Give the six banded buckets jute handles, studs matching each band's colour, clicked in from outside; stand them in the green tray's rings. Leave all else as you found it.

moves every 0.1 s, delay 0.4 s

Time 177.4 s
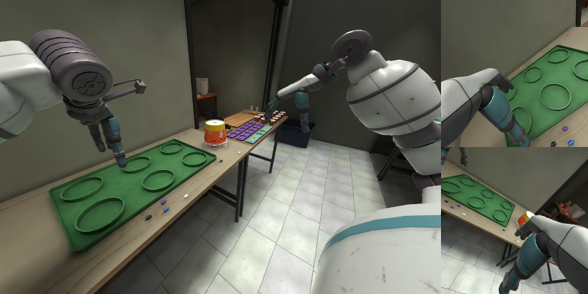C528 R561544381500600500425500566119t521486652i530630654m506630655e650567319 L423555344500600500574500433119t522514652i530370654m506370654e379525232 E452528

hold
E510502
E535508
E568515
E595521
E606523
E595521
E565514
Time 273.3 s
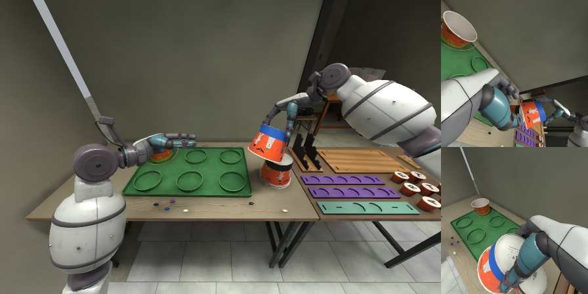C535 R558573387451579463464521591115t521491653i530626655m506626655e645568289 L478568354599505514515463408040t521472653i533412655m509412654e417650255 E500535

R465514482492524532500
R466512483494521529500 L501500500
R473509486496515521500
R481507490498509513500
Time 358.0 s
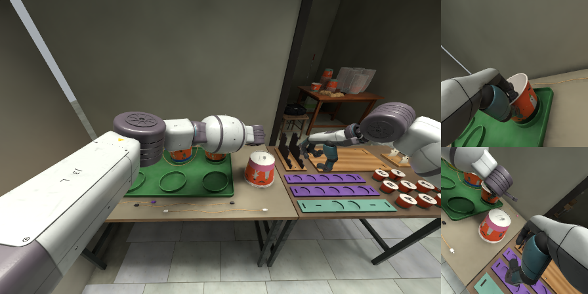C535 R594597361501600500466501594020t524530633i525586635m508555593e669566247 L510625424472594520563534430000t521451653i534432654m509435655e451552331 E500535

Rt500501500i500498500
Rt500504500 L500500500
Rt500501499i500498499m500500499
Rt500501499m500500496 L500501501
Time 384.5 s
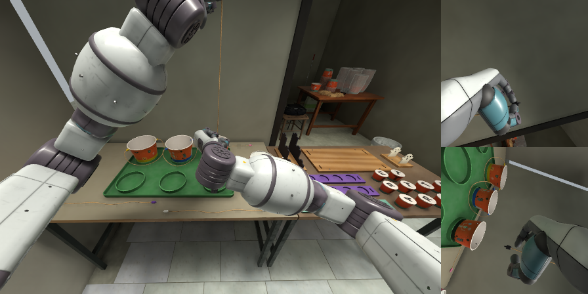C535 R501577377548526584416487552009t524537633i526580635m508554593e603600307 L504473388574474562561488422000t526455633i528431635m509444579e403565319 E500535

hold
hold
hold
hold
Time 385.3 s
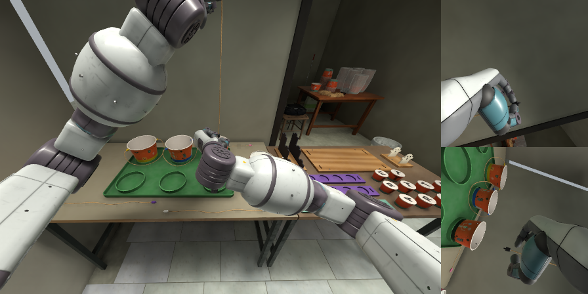C535 R501577377548526584416487552009t524537633i526580635m508554593e603600307 L504473388574474562561488422000t526455633i528431635m509444579e403565319 E500535

hold
hold
hold
hold
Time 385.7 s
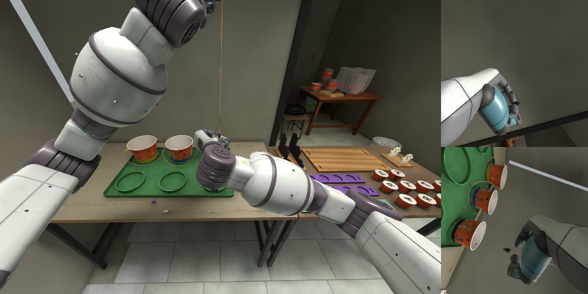C535 R501577377548526584416487552009t524537633i526580635m508554593e603600307 L504473388574474562561488422000t526455633i528431635m509444579e403565319 E500535

hold
hold
hold
hold
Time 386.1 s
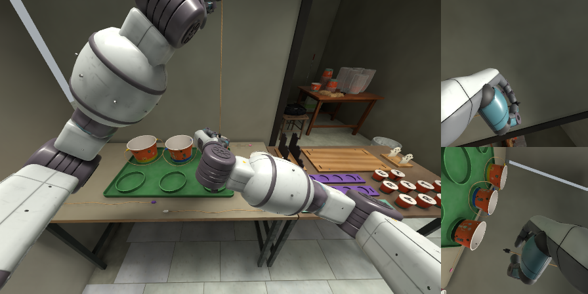C535 R501577377548526584416487552009t524537633i526580635m508554593e603600307 L504473388574474562561488422000t526455633i528431635m509444579e403565319 E500535

hold
hold
hold
hold
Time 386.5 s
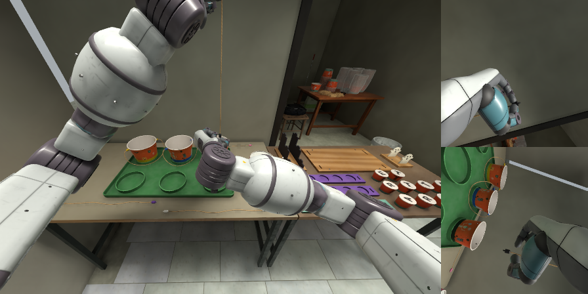C535 R501577377548526584416487552009t524537633i526580635m508554593e603600307 L504473388574474562561488422000t526455633i528431635m509444579e403565319 E500535

hold
R501502505
R501504511
R502506518
R503506521
R504505520e503495501
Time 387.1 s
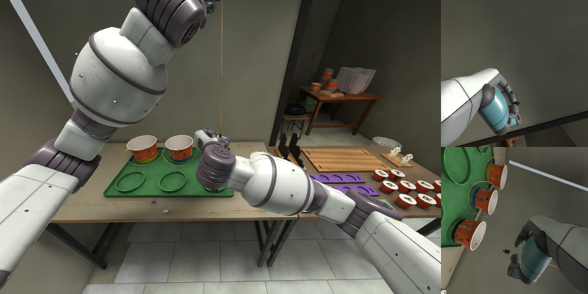C535 R501577377548526584416487552009t524537633i526580635m508554593e603600307 L504473388574474562561488422000t526455633i528431635m509444579e403565319 E500535

R504503516500500500500
R503501512
R502501507
R501500504
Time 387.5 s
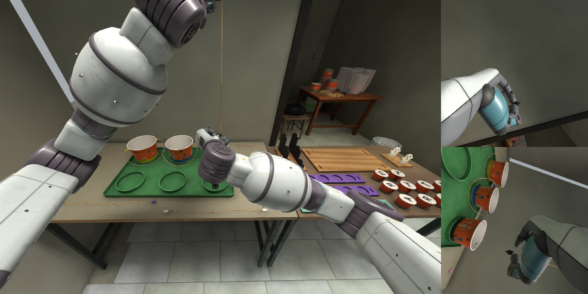C535 R502580384548526584416488553009t524537633i526580635m508554593e604599307 L504473388574475562561488422000t526455633i528431635m509444579e403565319 E500535

hold
R500500500
hold
hold
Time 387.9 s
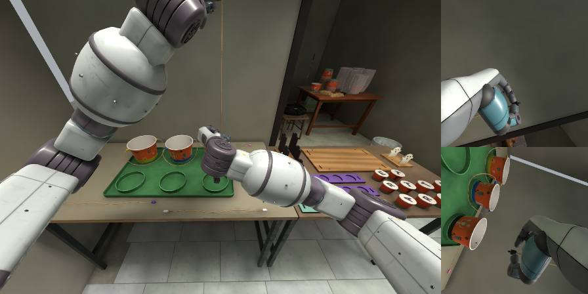C535 R503580389549526584416488553009t524537633i526580635m508554593e604599307 L504473388574474562561488422000t526455633i528431635m509444579e403565319 E500535

R501500500t500501500i500499500
R502500500t500505500i500495500
hold
Ri500495500
Rt500502500i501495500
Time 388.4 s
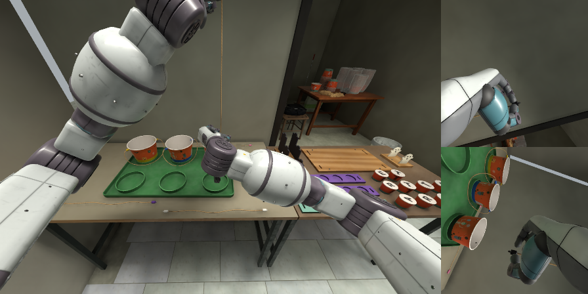C535 R503580389548526584416488552009t524537633i526580635m508554593e604599307 L504473388574474562561488422000t526455633i528431635m509444579e403565319 E500535

Rt500502500i501495500
Rt500502500i501495500
Rt500503500i500495500
Rt500501499i500499499m500500499
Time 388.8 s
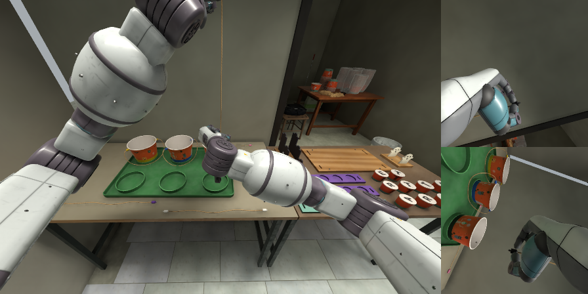C535 R503580389548526584416488552002t524542633i527575635m508554593e605599307 L504473388574474562561488422000t526455633i528431635m509444579e403565319 E500535

Rt501504497i501497497m500500497
Rt501507496i501494496m500499496
Rt501508496i501493496m500500496
Rt501508497i501492497m500500496
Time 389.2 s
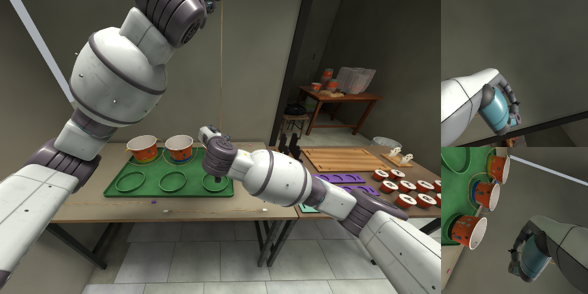C535 R503580389548526584416488552000t524543634i527570636m508554593e605599307 L504473388574474562561488422000t526455633i528431635m509444579e403565319 E500535

Rm500500496
Rm500500496
Rt501509496m500500496
Ri502492496m500500496
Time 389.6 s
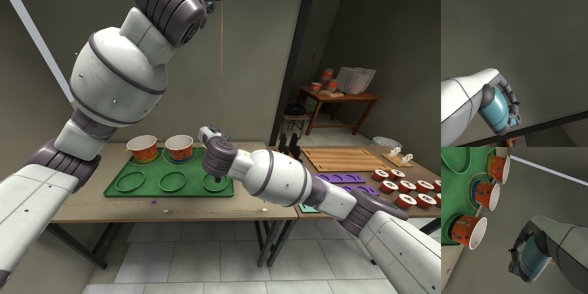C535 R503580389548526584416488552000t524544632i527570634m509554589e605599307 L504473388574474562561488422000t526455633i528431635m509444579e403565319 E500535

hold
Rm500500496
hold
hold
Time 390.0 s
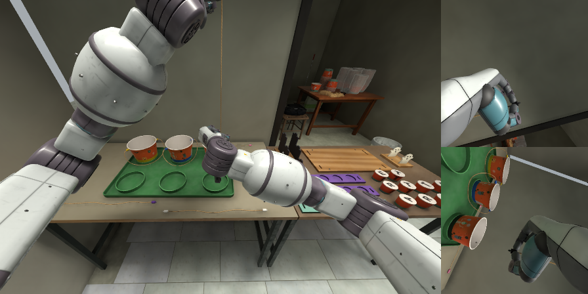C535 R503580389548526584416488552000t524544633i527569635m509554584e605599307 L504473388574474562561488422000t526455633i528431635m509444579e403565319 E500535

Rm500502499
hold
hold
Lt502492496
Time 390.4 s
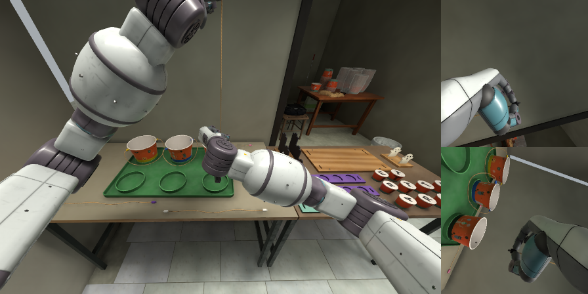C535 R503580389548526584416488552000t524544633i528569635m509554579e605599307 L504473388574474562561488422000t526455633i528431635m509444579e403565319 E500535

hold
hold
R501499498498501500500 L499505502499501501500
R502497496496502502500 L497512506498502503500
R504497492493505505500 L493524513496504506500e482504490
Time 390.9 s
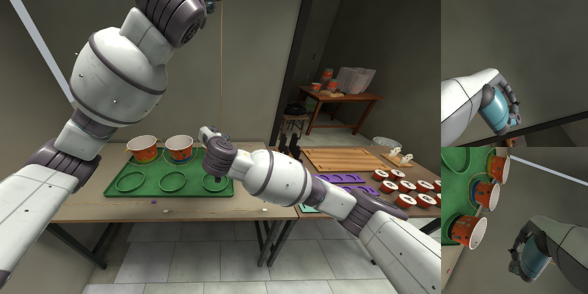C535 R503580389548526584416488552000t524544633i528569635m509556579e605599307 L504473388574474562561488422000t526455633i528431635m509444579e403565319 E500535

R507499488489508508500 L489535520493506510500e472503486
R510502484486510510500 L485543525491508513500e466500482
R512506482484511513500 L482547527489510516500e464496481
R514505484483512515500 L482549524489511517500e465492480
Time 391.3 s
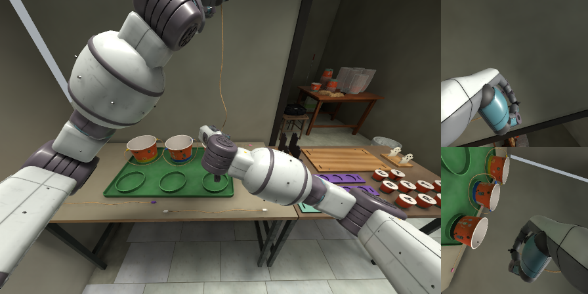C535 R505580387550532580418488556000t524544633i528569635m509556579e603599307 L503478391577480561560488421000t526455633i528431635m509444579e399567317 E500535

R515505486483513515500 L483553519490511518500e468492481
R515503490484513516500 L483553512491511519500e471492481
R515504494484513517500 L483555506491512520500e474493482
R516503498485513518500 L484553498492512520500e477494483
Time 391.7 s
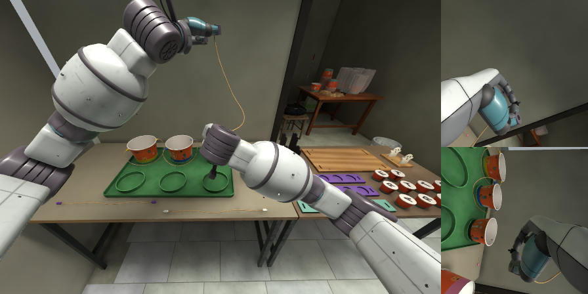C535 R510583380553558562430488570000t524544633i528569635m509556579e599602307 L497499401586505551551488415000t526455633i528431635m509444579e385566310 E500535

R516505501486513518500 L485554490493511520500e478495483
R516503505488512517500 L485552484494510519500e479495483
R516503507490512517500 L486550478495510519500e481497483
R516504509491511517500 L487549474495510519500e482498483
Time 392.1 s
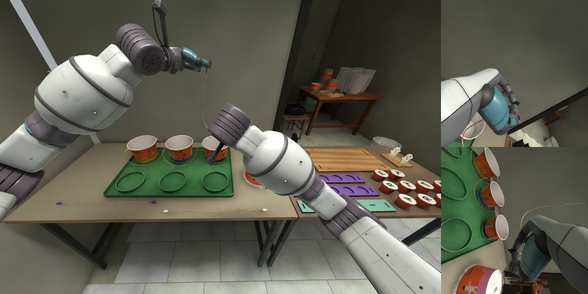C535 R516586376544582537446491584000t524544633i528569635m509556579e594607306 L490523403587535534540490409000t526455633i528431635m509444579e375564302 E500535

R516505510492511518500 L488547471496510518500e483498483
R516505510492511518500 L488548471497510518500e485500484
R516506509493511518500 L488548474498510518500e486500485
R517506506494511519500 L488551480498510519500e490500489
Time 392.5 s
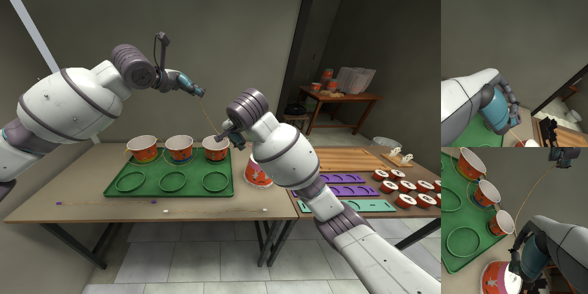C535 R522588377525595516464494593000t524544633i528569635m509556579e591613303 L484546394578560519529493404000t526455633i528431635m509444579e366563294 E500535

R518506502495512520500 L488553486499511520500e494502493
R518506499495512520500 L489552491500511520500e497503496
R517507497496511520500 L489550494500510519500
R513506496498509516500 L491539497501507515500
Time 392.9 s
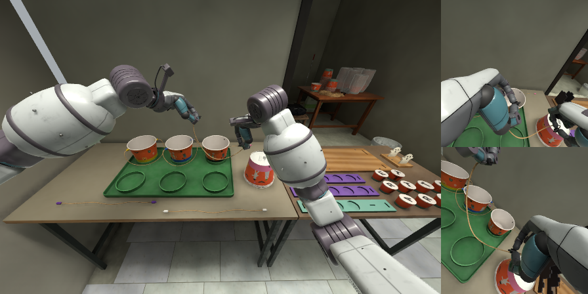C535 R528590380499600503481497598000t524544633i528569635m509556579e589619299 L478568382561579507516496401000t526455633i528431635m509444579e360563288 E500535

R509505497499506510500 L494528498501505510500
R504501499499503505500 L496514499500503506500
hold
R500500500
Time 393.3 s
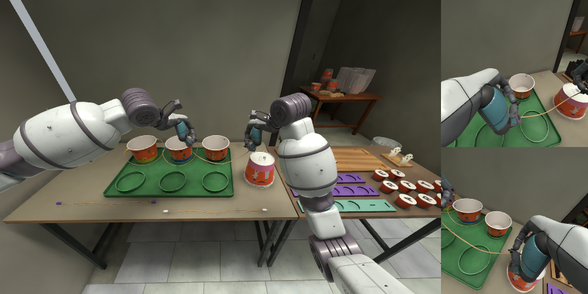C535 R534593379471596500497500600000t524544633i528569635m509556579e586629291 L473589379539592501503500400000t526455633i528431635m509444579e359565286 E500535

hold
hold
hold
hold
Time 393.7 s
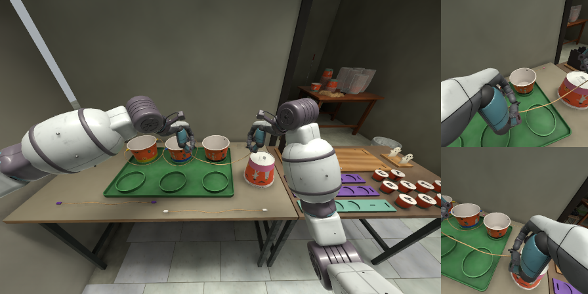C535 R535593379466594499500501600000t524544633i528569635m509556579e586630289 L471593379534594500500500400000t526455633i528431635m509444579e360565286 E500535

R500499500
hold
hold
Rt502509496
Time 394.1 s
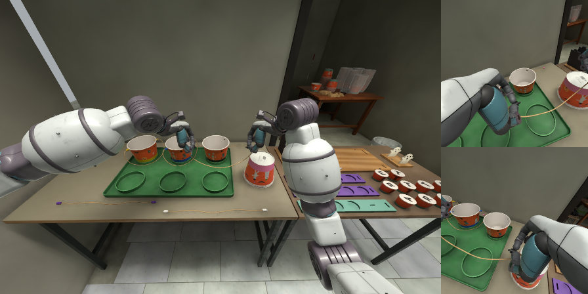C535 R535593379466594499500500600000t524544633i528569635m509556579e586630289 L471593379534594500500500400000t526455633i528431635m509444579e360565287 E500535

hold
hold
hold
hold
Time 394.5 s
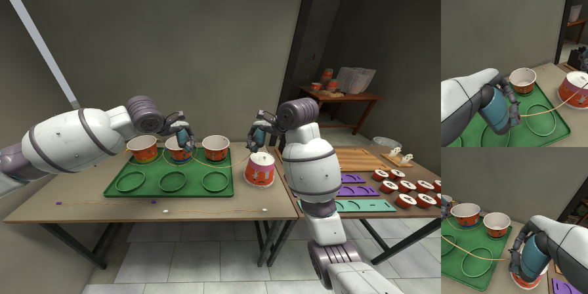C535 R535593379467594499500500600000t524544633i528569635m509556579e586630289 L472593379534594500500500400000t526455633i528431635m509444579e360565287 E500535

hold
hold
hold
B500501501
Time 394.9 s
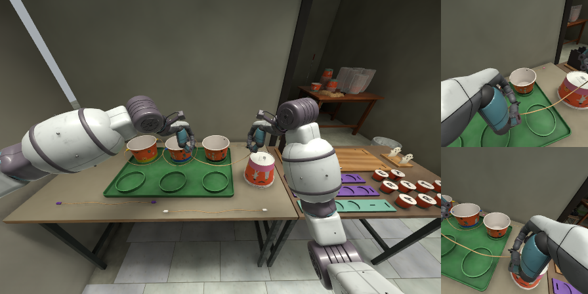C535 R535593379467594499500500600000t525545633i528569635m509556579e586630289 L472593379534594500500500400000t526455633i528431635m509444579e360565287 E500535

B500505508
R499500500 B501512520
B501520533
L495501500 B501527543
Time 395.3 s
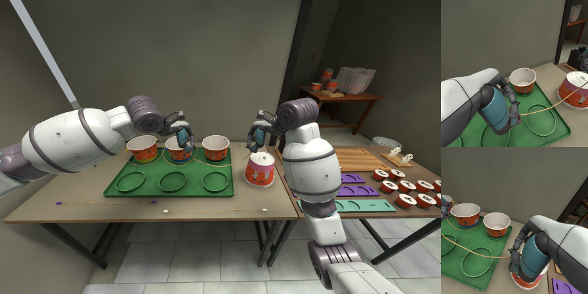C535 R535593379466594499500500600000t525545633i528569635m509556579e586630289 L471593379534594500500500400000t526455633i528431635m509444579e359565287 E500535

B500530549
B500530549
B501527544
B501521535
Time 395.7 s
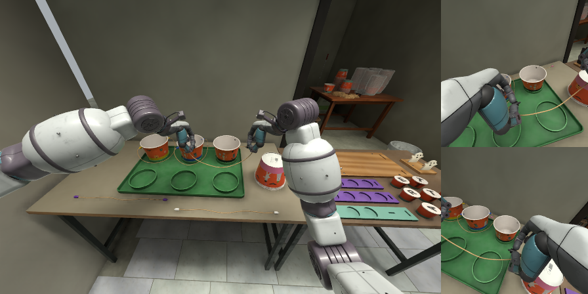C535 R534593379466594499500501600000t525545633i528569635m509556579e585630289 L471593379534594500500500400000t526455633i528431635m509444579e359565286 E500535

B500513522
hold
hold
Lt501493497i500508495
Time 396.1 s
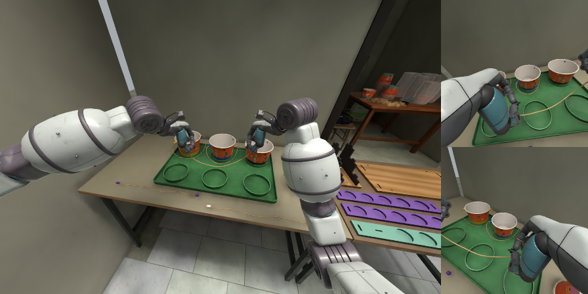C535 R535593379467594499500501600000t525545633i528569635m509556579e587630290 L472593379535594500500500400000t526455633i528431635m509444579e360565287 E500535

hold
hold
hold
hold
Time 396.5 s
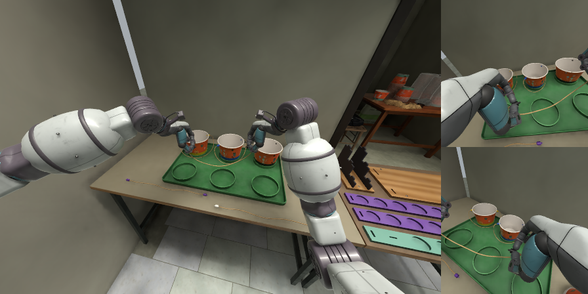C535 R535593379467594500500500600000t525545633i528569635m509556579e585630290 L471593379534594500500500400000t526455633i528431635m509444579e359566287 E500535

hold
hold
hold
hold
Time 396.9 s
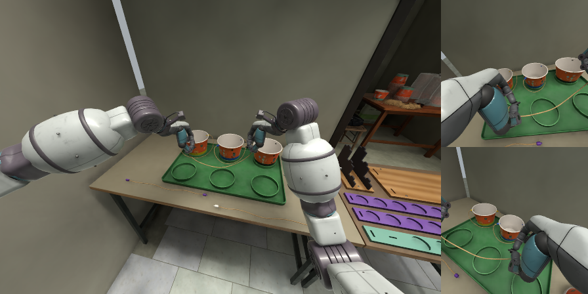C535 R535593379467594499500500600000t525545633i528569635m509556579e586630289 L472593379534594500500500400000t526455633i527431635m509444579e360565286 E500535

hold
hold
hold
hold
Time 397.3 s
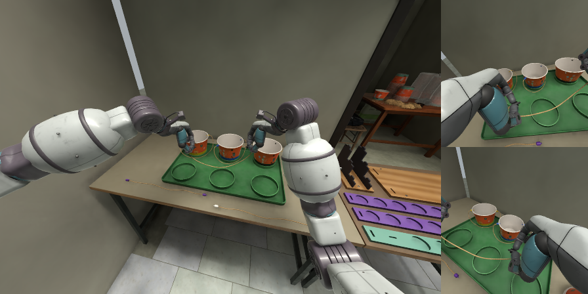C535 R535593379467594499500500600000t525545633i528569635m509556579e586630289 L472593379534594500500500400000t526455633i527431635m509444579e360565287 E500535

hold
hold
hold
hold
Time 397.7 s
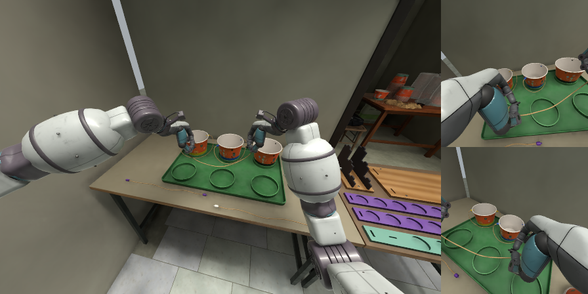C535 R535593379467594499500500600000t525545633i528569635m509556579e586630289 L472593379534594500500500400000t526455633i527431635m509444579e360565287 E500535

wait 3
R507503503500499500500 L508502500500498500500
R516506508501498500500 L519506501501496499500
R530511514501497500500 L535511502502493498500
R540515519501496500500 L547515502502490498500e531516527
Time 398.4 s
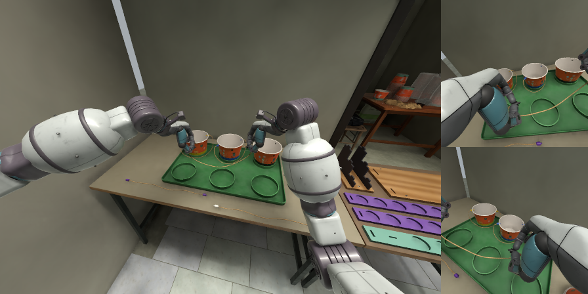C535 R535593379467594499500500600000t525545633i528569635m509556579e586630289 L472593379534594500500500400000t526455633i527431635m509444579e360565287 E500535

R548518522501495500500 L556517502503488498500e541518533
R550519523502495500500 L560517503504487498500e548520535
R551519524502495500500 L561519503503487498500e554522534
R551518524502495500500 L560518503503487498500e558522531
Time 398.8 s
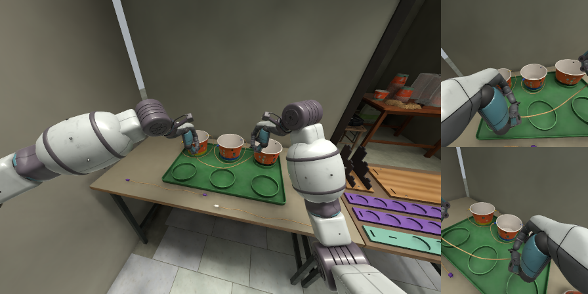C535 R543596383467594499496500600000t525545633i528569635m509556579e593630287 L482596380536593504508501400000t526455633i527431635m509444579e368570294 E500535

R551517524503495500500 L560518502504487498500e561522528
R551517523503495499500 L561517502504487498500e565520526
R551514523503495499500 L562515502504487499500e569517524
R552511524503495500500 L562511503505486499500e573514520
